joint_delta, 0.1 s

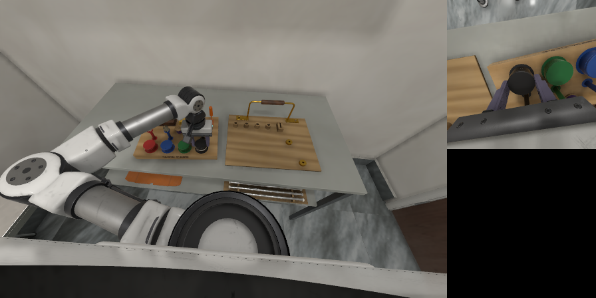R joints -81 94 92 125 88 86 133, 615 129 75, 0 0 -100, -6 100 0, 51. Torso joints 575. Base. Head 4 56. Camera 241 5 595, 56 4 -83, 7 -100 0

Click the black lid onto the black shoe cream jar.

R501495509500509495499490 B500500500
